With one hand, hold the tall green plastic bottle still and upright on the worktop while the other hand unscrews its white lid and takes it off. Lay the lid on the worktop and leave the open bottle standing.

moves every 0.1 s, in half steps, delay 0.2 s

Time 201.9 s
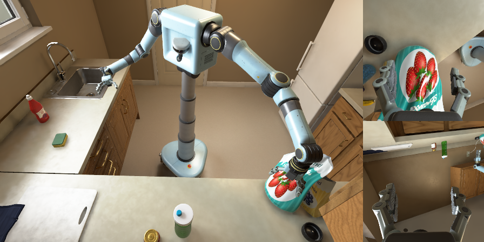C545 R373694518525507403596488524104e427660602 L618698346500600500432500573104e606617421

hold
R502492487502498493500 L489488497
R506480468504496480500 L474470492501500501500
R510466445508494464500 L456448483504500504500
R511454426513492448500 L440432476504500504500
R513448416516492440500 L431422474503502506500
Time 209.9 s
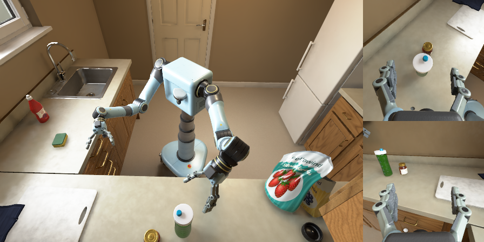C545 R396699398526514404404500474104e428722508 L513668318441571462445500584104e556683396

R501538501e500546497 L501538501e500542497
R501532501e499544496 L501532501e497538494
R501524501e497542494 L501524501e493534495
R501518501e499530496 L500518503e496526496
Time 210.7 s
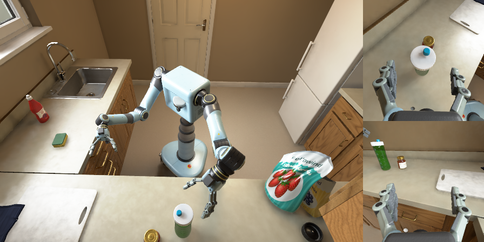C545 R396712398526514404404500474104e427739507 L513681318441571461445500584104e556699394

hold
L486510494
L471520483
L462530475
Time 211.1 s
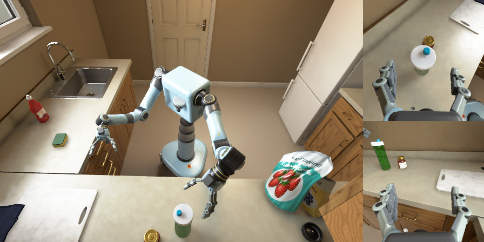C545 R396712398526514404404500474104e427739506 L513681318441571461445500584104e556699394

L460534474
L464534475497500500500
L468530480
L479524486
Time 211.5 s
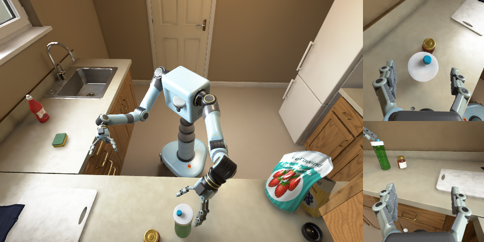C545 R396712398526514404404500474104e427739507 L504688313441571462446500584104e550700394

L486516491
L493506495
hold
hold
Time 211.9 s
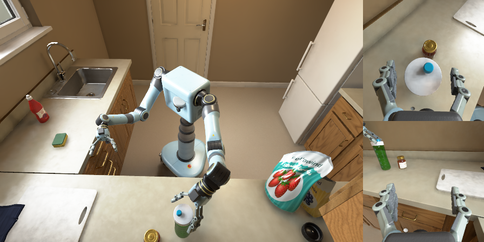C545 R396712398526514404404500474104e427739507 L500693310441571461446501584104e547701394

L501500501500500500460
L501500501500500500460
L501498501500500500460
L501498501500500500467
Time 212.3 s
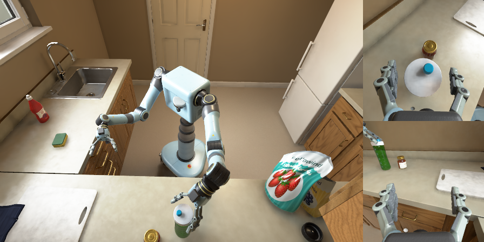C545 R396712398526514404404500474104e427739507 L500693310441571461446501584096e546701394

hold
hold
hold
hold
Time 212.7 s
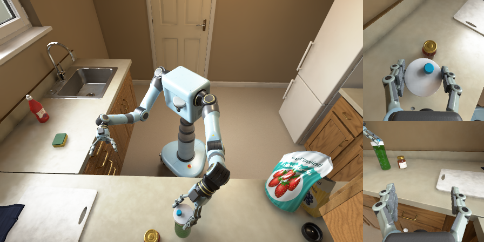C545 R396712398526514404404500474104e427739507 L500693310441571461446501584074e546701394

L487490509500502500500
L471484518500506500500
L443480535500512500500
L422482551500518500500
L410488559500522500500
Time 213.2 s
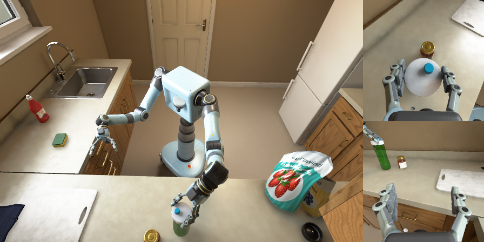C545 R396712398526514404404500474104e427739507 L497691311440571462447500585074e544701394

L408492559500522500500
L409494558501522501500
L409494558501522501500
L409496558500522500500
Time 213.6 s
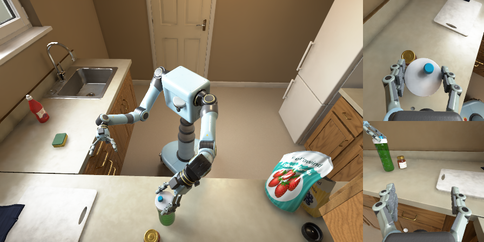C545 R396712398526514404404500474104e427739507 L478688323436571471460501592074e534702395

L409498558500522500500
L410498559501522501500
L412498558501522501500
L411498556500522500500
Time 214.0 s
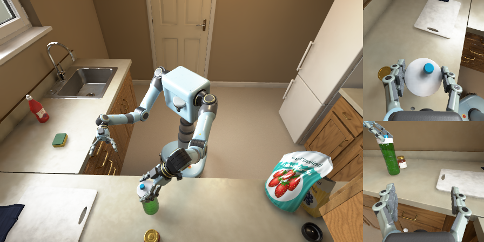C545 R396712398526514404404500474104e427739507 L458688335432571482476501597074e522702398

L409500558499522501500
L409500558499522501500
L412502558501520501500
L412502558501520501500
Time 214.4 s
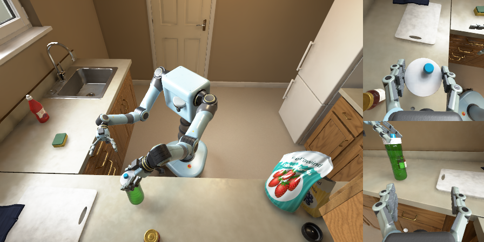C545 R396712398526514404404500474104e427739507 L438688348430571494492501600074e510700403

L411504556500520500500
L411504556500520500500
L415506555500520503500
L427510547500516503500
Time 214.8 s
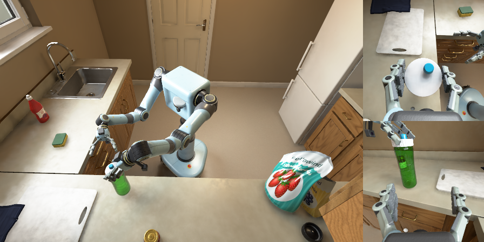C545 R396712398526514404404500474104e427739507 L418689361430571506509500600074e498695410

L443512535500512500500
L465510521500508500500
L487508509
L497508500
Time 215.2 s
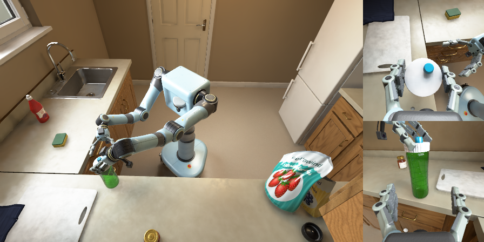C545 R396713398526514404404500474104e427739507 L402692371431571515522500598074e491685416

L499508499
hold
hold
R507510481
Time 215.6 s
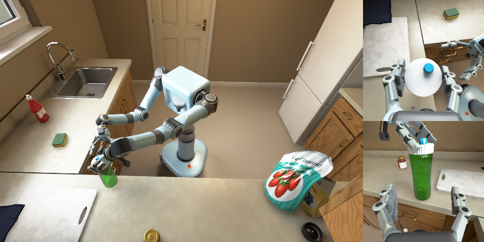C545 R396712398526514404404500474104e427739507 L400692373431571516523501597074e490683417

R515522460500498500500
R523524439500496500500
R524518428501496501500
R523510430
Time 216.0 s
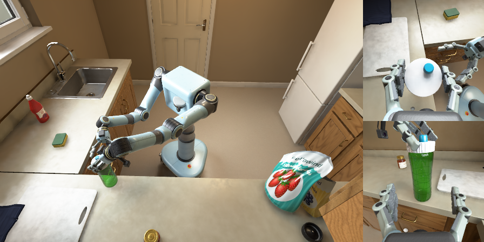C545 R398715394527514405404500473104e428738505 L400692373431571516523501597074e490683417

R519504440
R515502451
R512500460
R510500467
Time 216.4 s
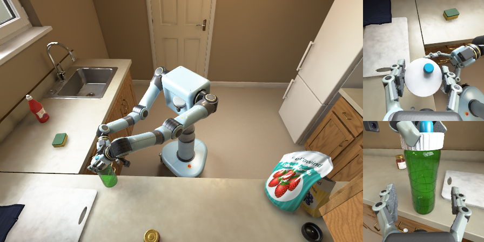C545 R403717379529514405404500471104e428727498 L400692373431571516523501597074e490683417

R509498471
R506498476
R504500483
R501500489
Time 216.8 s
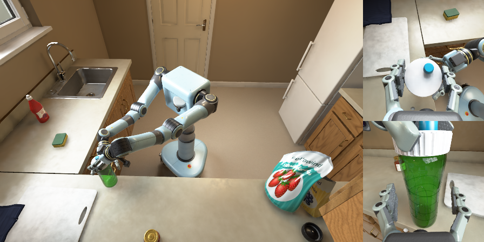C545 R405718371529514405404500471104e428717494 L400692373431571516523501597074e490683417

R500500492
hold
hold
hold
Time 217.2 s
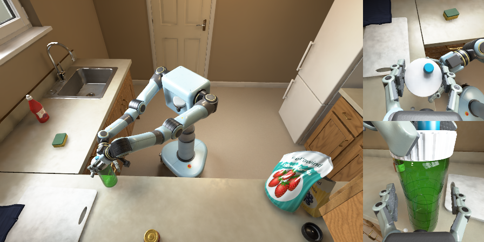C545 R406718368529514405404500471104e427710493 L400692373431571516523501597074e490683417

R500500500500500500460
R500500500500500500460
R500500500500500500460
R500500500500500500465
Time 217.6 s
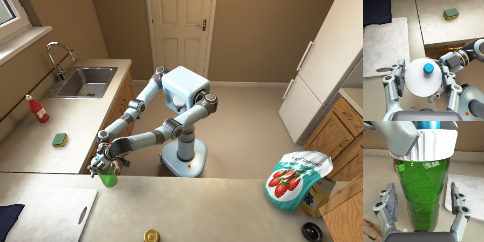C545 R406718368529514405404500471102e427709493 L400692373431571516523501597074e490683417

hold
hold
hold
R500502500
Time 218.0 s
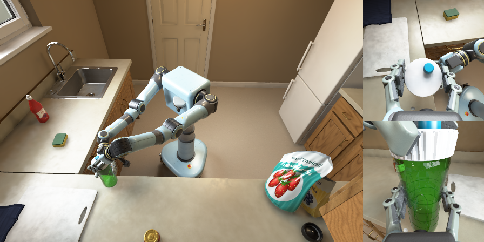C545 R406718368529514405404500471070e427709493 L400692373431571516523501597074e490683417

R500504500
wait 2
L500508497501488499500
L499506496501474499500
R499504499 L499506493501456499500
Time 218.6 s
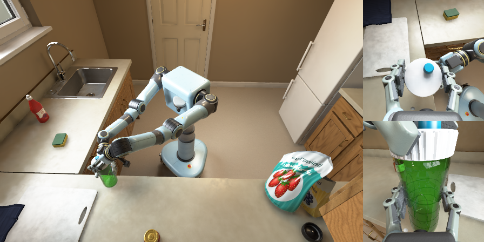C545 R406718368529514405404499471069e427709493 L400692373431571515523501597074e490684417

L500504492501442499500
L500504492503436500500
R499502496 L500502492503434500500
L502502493503434500500
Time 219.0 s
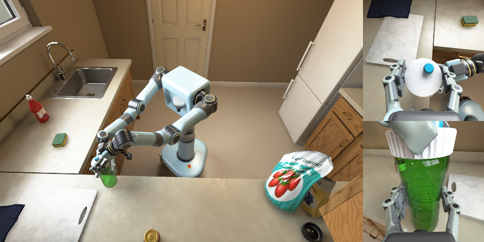C545 R406718369530514406405500469068e426709493 L400692371430571493491502600074e487698419

L503500495503440500500
L502500496501464501500
hold
L503502500
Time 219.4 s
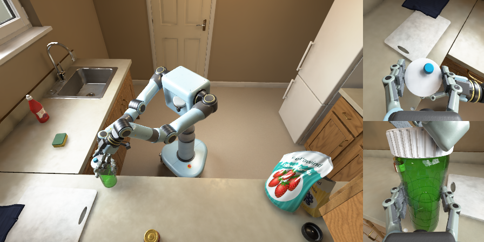C545 R406718369529513405404500471068e427710493 L400692370439571464450501587074e482706427

R503504497 L503502500501498501500
R501504499501500499500 L501502501
hold
hold
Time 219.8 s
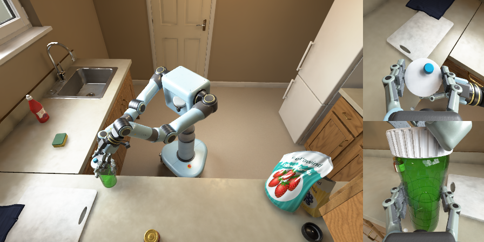C545 R406718369529513405404499471068e427710493 L400692370440570462448501585074e481707427

L503502497503480500500
L503502492503456500500
L503502489503438500500
L506502486503428500500
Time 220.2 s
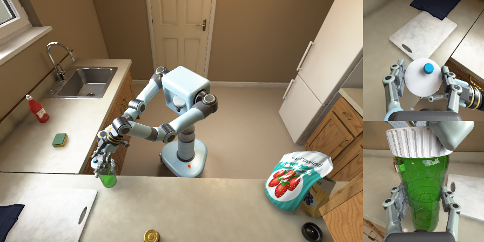C545 R406718368529513405404500471068e426709493 L401692369444571457440501580074e480706429

L509504486501422501500
R503504500 L511504488501422501500
L509504489500434500500
L508506490500448500530
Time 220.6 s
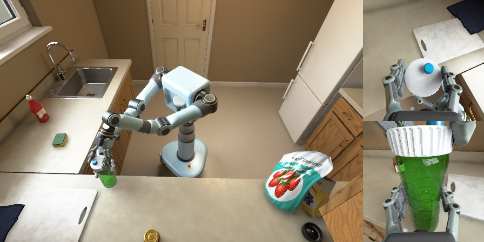C545 R406718368529514405404500471068e426708493 L402691368473571435408501538074e474700437

L506506492501470501500
L505506493
hold
hold
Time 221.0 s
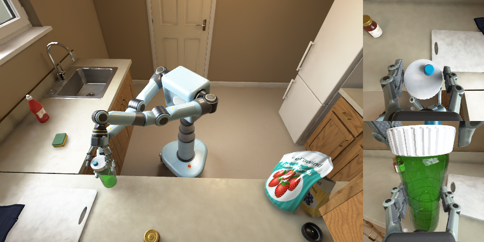C545 R406718368529513405404500471068e426708493 L403692367495571430400501508087e472682440

hold
L501498499500502500500
L499498501500520500500
L494500503500540500500
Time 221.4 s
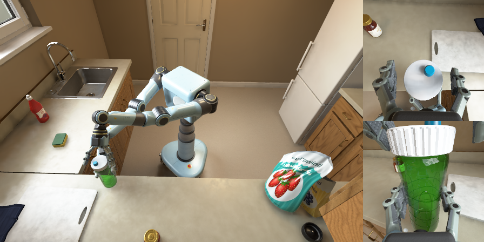C545 R406718368529513405404500471068e426709493 L403692367494571430400500508104e472682440

L494502503499562501500
L493500507499580501500
L492500510499590501500
L494498511499592501500
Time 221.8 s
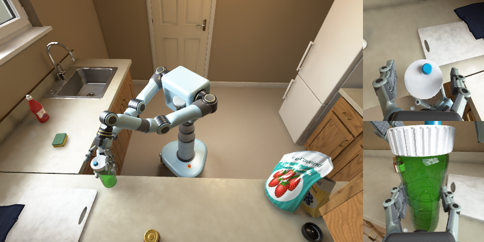C545 R406718368529514405404500471068e426708493 L402692367470571436410500543104e473697437

L495498512500590500500
L496498514500590500500
L496498514501590501500
L501496513501588501500
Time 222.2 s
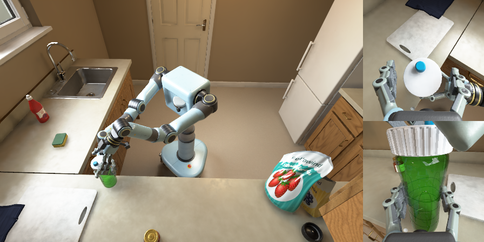C545 R406718368529514405404500471068e426708493 L400692370437571468456501590104e481706427

L504494510501574501500
L504494507503556503460
L503496506503532503460
L503498503501512501460
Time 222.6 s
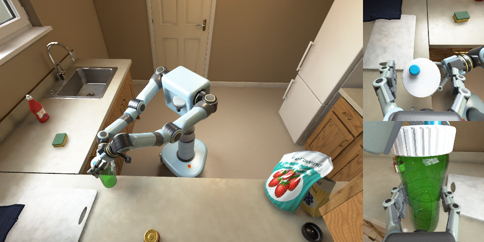C545 R406718368529514405404500471068e426708493 L400692372430571509514501599104e488692418

L501498499500502500462
L500498500
hold
hold
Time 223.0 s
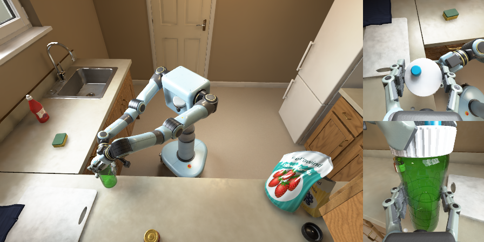C545 R406718368529513405404499470068e426709493 L400692372431570516524501597074e490682417

L499500501501486499500
L499502499501466499500
L499502496500448497500
L499502496500434500500
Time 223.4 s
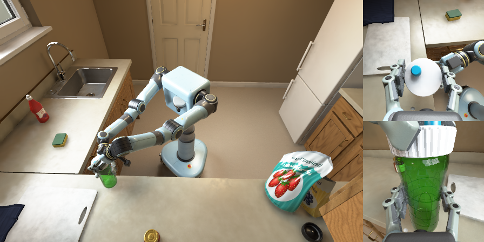C545 R406718368529513405404500470068e426709493 L400692372430571511516500599074e490685417

L499502493500428500500
L500502492500426500500
L501502489501424499500
L503504489501424499500
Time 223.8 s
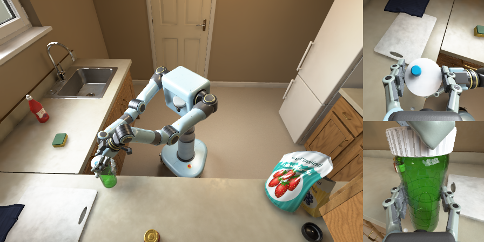C545 R406718368529513405404500471068e426709493 L400691370433571477468501595074e485703422

L505504488500424500500
L506504489500424500500
L508504488501424499500
L509504489501424499500
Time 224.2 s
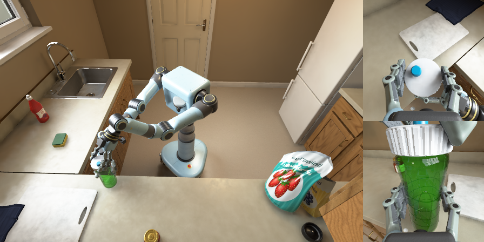C545 R406718368529513405404500471068e426708493 L401691368455571445423500563074e477705432

L509504489499434499500
L506504492499448499528
L506504492500468500500
L504502496500486500500
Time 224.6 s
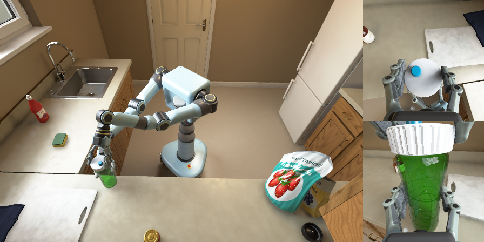C545 R406718368529514405404501471068e426708493 L403691367487571430402500518074e472692439

hold
hold
hold
L499498501500502500500
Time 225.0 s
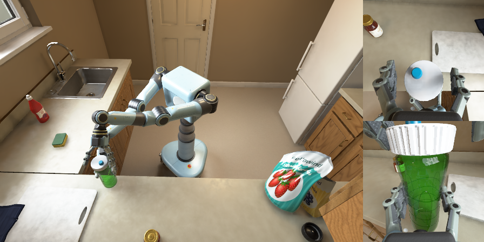C545 R406718368529513405404500471068e426709493 L403692366495571429400500507104e472682440

L497498503500516500500
L497500503500534500500
L496502501500556500500
L493500504499576501500
L492500510499588501500
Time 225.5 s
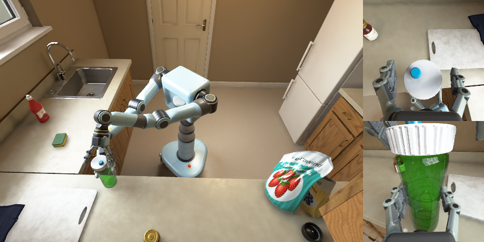C545 R406718368529513405404500471068e426708493 L403691367486571431402500520104e472691439

L492500512499590501500
L492498512500590500500
L495498512500592500500
L499496514500592500500
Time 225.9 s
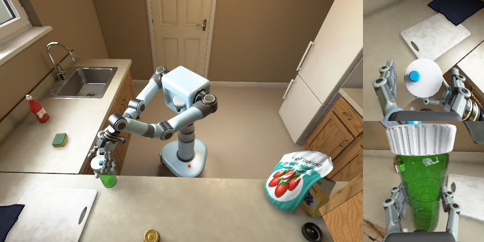C545 R406718368529514405404500471068e426708493 L401692368449571451431500572104e478706431

L502496514501590501500
L502496511501578501500
L503496506501562501500
L503496506503540503460
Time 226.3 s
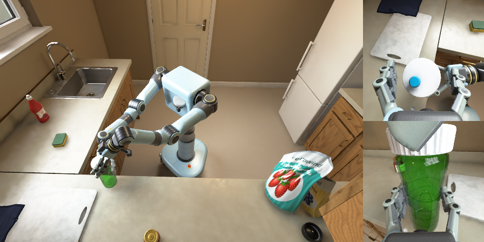C545 R406718368529514405404500471068e426708493 L400692371430571493492501600104e487698420

L504496504501518501460
L503498500499504501460
L500498500500500500461
L500500500
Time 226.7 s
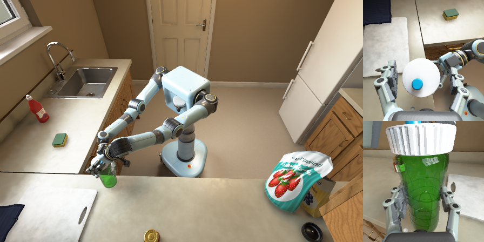C545 R406718368529514405404500471068e426708493 L400692373431571517524500597096e490682417

hold
hold
hold
L499502501501490499500
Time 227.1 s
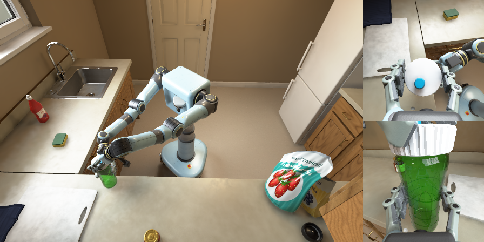C545 R406718368529513405404500470068e426709493 L401691372431571516524501597074e490682417

L499504501501472499500
L499504499501454499500
L499504496501438499500
L499504493501430499500
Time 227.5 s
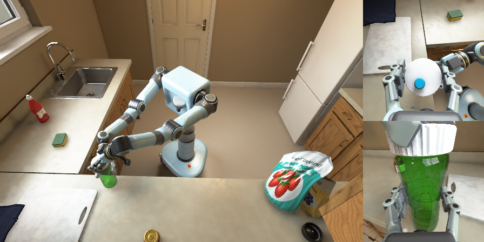C545 R406718368529513405404500470068e426709493 L400691372430571509514501599074e489689417

L499504490503426500500
L501506489501424501500
L502506490500424500500
L503506489501426499500
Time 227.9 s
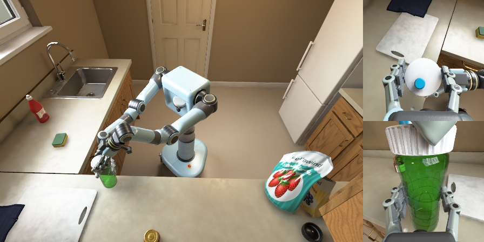C545 R406718368529513405404500471068e426709493 L400691370434571475465500594074e484704423

L505506488501424499500
L506508486501424499500
L508508488501424499500
L509506489500432500500
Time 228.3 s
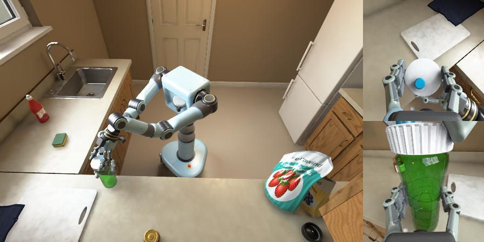C545 R406718368529514405404500471068e426708493 L401691368457571444421500561074e476703434

L505502490500446500500
L505498493500462500500
L505498493500480500500
hold
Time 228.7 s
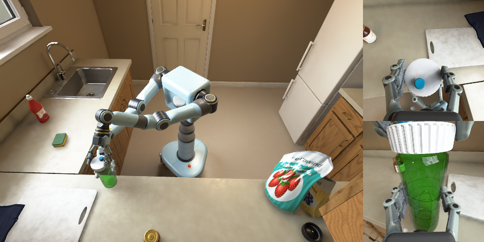C545 R406718368529514405404501471068e426708493 L403690367489571430401501517074e472687439

hold
hold
L500492497499504501500
L502482496499508501500
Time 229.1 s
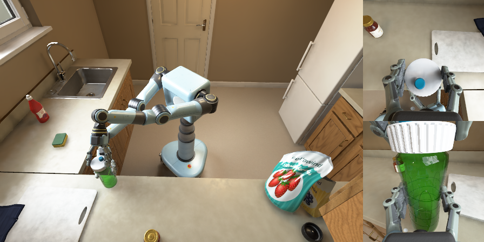C545 R406718368529514405404501471068e426708493 L403690367495571430400501508074e473679440

L512470484498510507500
L520460466498510513500
L535468434500506518500
L540488416503502521500
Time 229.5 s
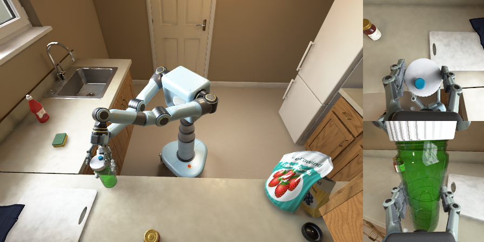C545 R406718368529514405404500471068e427708492 L404687366489571430401498513074e473683439

L539516406505510514500
L532542410504522504500
L525564421503530497500
L522580435502536493500
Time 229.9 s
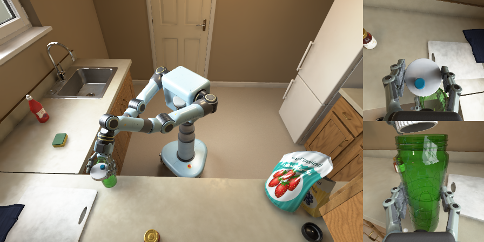C545 R406718368529514405404500471068e426708493 L412684349477571433403486518074e480686428

L515592448499540490500
L509598459496540487500
L500604473489542485500
L491606487485542486500
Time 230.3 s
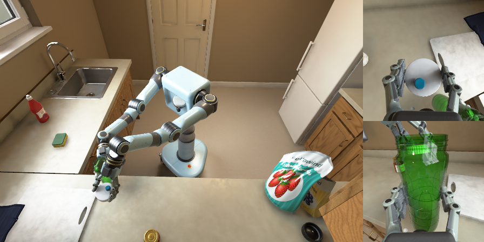C545 R406718368529514405404500471068e426708493 L416701334464573442410490542074e488694418

L483608502482540489500
L478600512482536489500
L484582512486524494500
L493558507493512498500
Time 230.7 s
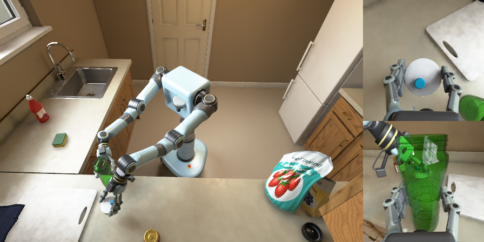C545 R406718368529514405404500471068e426708493 L415724330455572447427504568074e492708416

L497536503
L500518500
L501512501
L501512501500500497500
